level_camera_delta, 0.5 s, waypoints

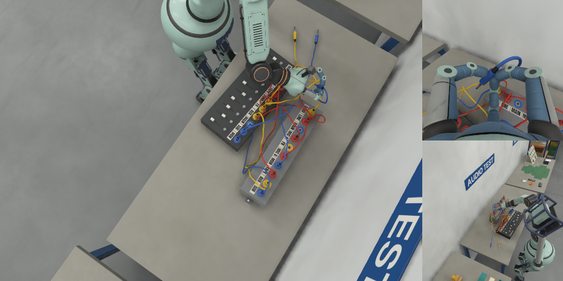R 384 1019 393, 93 35 -14, -29 42 -86, 8, tips 0 -17 132, 9 7 129, -3 6 130. Base. Camera 2143, 0 98 21, 100 0 0

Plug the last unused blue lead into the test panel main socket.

R474576396443513495492t500516488i489487487m503484492 B500500500
